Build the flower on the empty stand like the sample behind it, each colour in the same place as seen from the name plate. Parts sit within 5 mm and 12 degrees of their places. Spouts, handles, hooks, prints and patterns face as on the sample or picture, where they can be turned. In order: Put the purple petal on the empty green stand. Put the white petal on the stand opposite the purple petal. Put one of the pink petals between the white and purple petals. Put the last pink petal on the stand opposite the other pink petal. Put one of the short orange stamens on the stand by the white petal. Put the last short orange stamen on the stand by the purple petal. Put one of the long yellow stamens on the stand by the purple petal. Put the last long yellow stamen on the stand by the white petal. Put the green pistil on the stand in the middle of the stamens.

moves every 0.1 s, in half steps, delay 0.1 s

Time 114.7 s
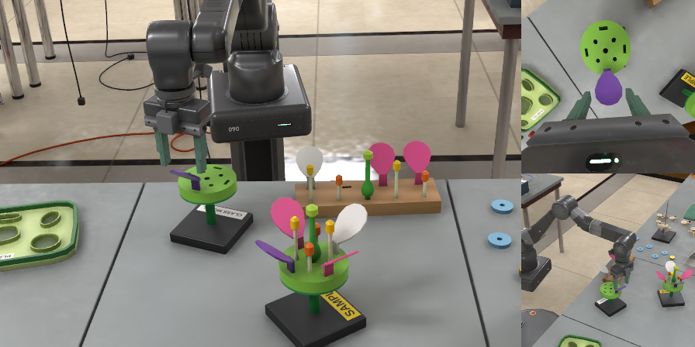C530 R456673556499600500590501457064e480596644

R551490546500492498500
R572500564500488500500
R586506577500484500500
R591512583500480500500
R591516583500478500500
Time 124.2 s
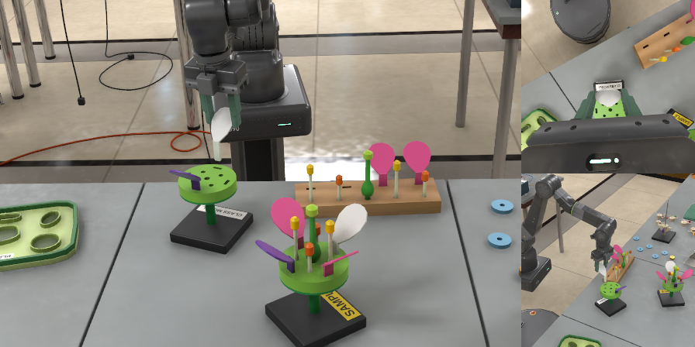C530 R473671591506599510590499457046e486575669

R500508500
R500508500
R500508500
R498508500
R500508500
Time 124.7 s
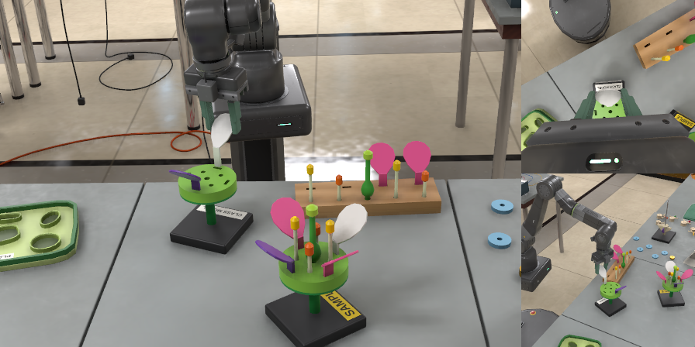C530 R473674591506599510590499457046e486576667

R500506500
R500506500
R500508502
R500510502
R500510502
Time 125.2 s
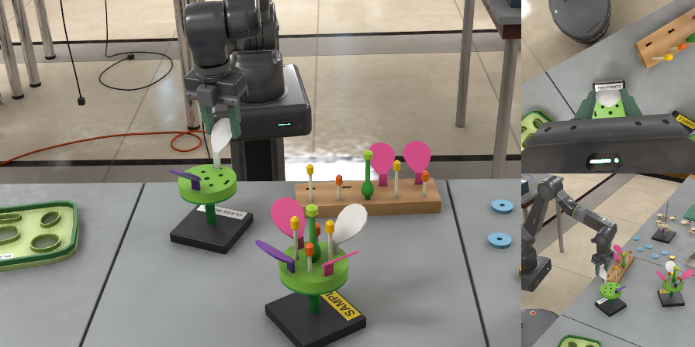C530 R473676591506599510590499457046e486577666

R500510502
R500510502
R500510502
R500510502
hold
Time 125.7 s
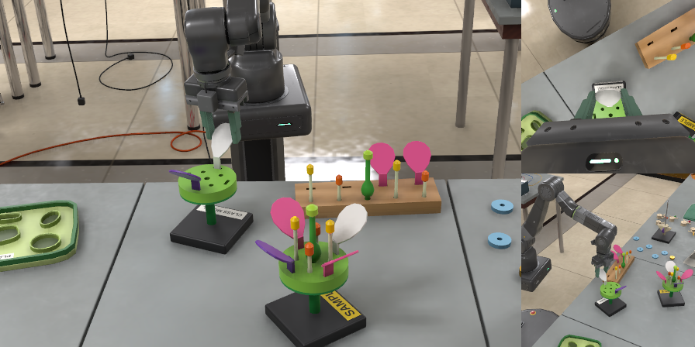C530 R472679591506599510590499457046e486578665

R502502502
hold
hold
R500498502
hold
hold
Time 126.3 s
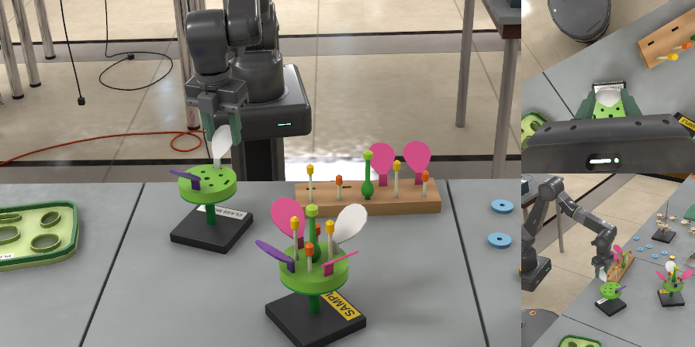C530 R472680591505599510590500457046e486578665

hold
R500498502500500500517
hold
hold
hold
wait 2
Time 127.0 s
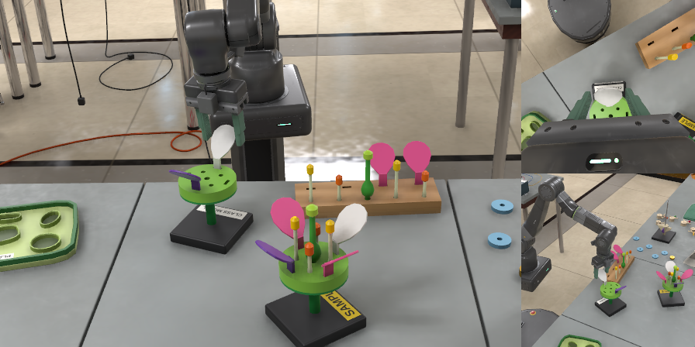C530 R472680591506599511590499457063e486578665

R500496502
R500488500
R500474498
R498458498
R508452500498498500500
R530458507498496500500
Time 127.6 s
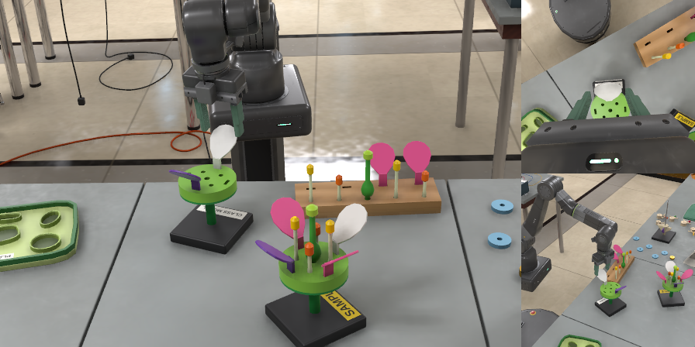C530 R472673590506599510590499457063e486577666

R560468512498494500500
R589482517498492502500
R607494522498488502500
R615502524498486502500
R615508524496486502500
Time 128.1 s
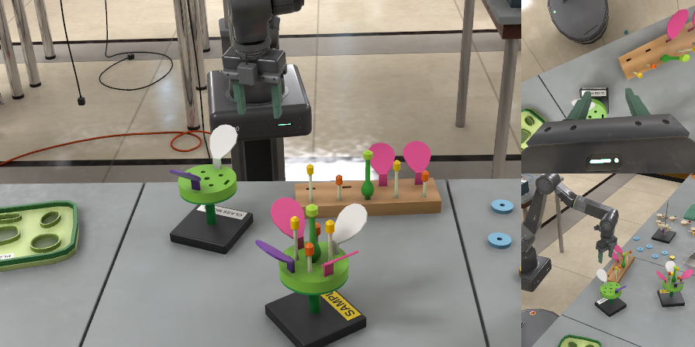C530 R494668594504600509594500465063e493573673

R615512524496484500500
R615516524496484500500
R615518522496484500500
R613522522496484500500
R611524524496484500500
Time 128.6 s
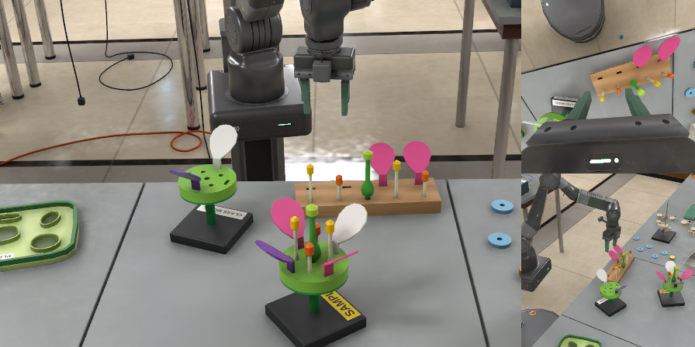C530 R526672600501600505598500480063e505572678

R611526524496486500500
R611530524496486500500
R609534522496484500500
R605538521496486500500
R591542519496488498500
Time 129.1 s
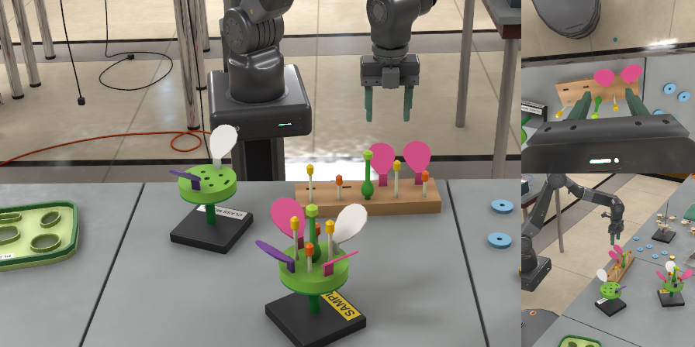C530 R557681606499600502600501494063e520577678

R568546514496492498500
R540542509498496498500
R516532505
R502522502
R496512502
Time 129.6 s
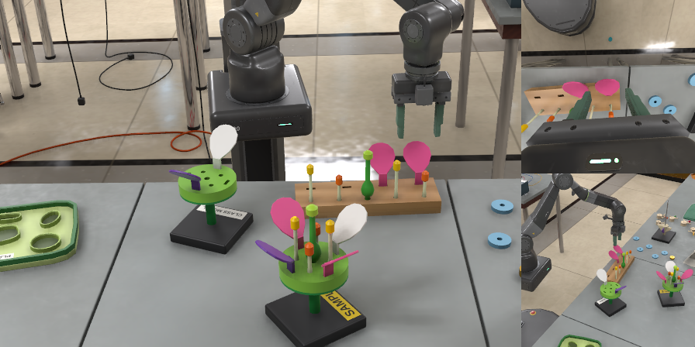C530 R571692608500600500600500500063e531583675

hold
hold
R498498502
hold
hold
R496498502
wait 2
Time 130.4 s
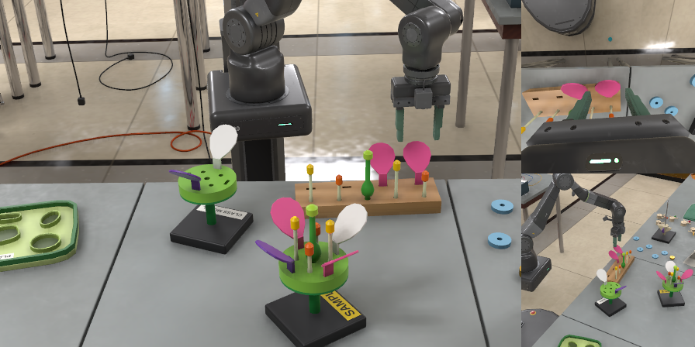C530 R571693608500600500600500500063e531583675

hold
R498516502
R498536502
R498540502
R498534500
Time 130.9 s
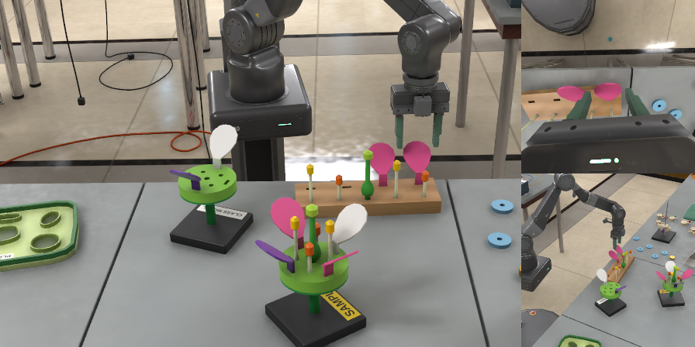C530 R571699608500600500600500499063e532585673

R496522502
R496512502
R498504502
hold
R498498502500500500482
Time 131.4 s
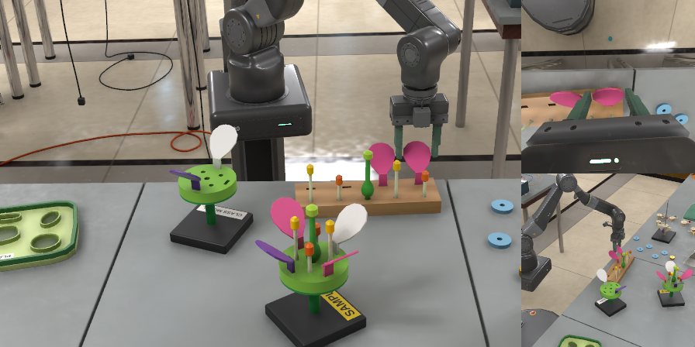C530 R570703608500600500600500499063e534587671

R498500502
hold
hold
hold
hold
hold
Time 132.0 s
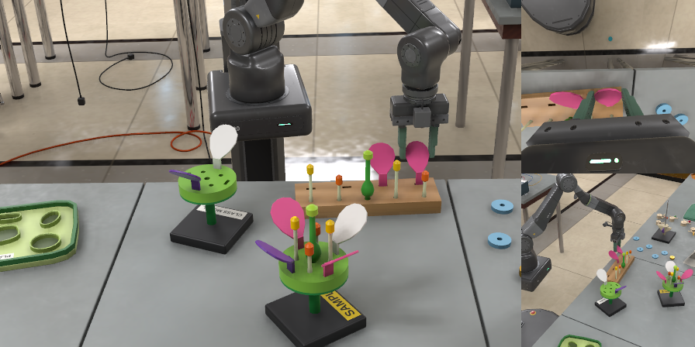C530 R570704608500600500600500500047e534587671

hold
R498492502
R498484504
R498472506
R496458506
R492440500500508500500
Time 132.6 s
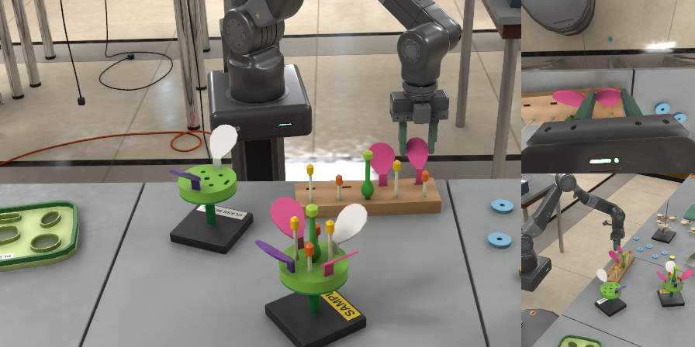C530 R570701609500600500600500499047e533586673

R482426493500518500500
R464412485502532500500
R447406478504546500500
R431414470502556498500
R419426463502560498500
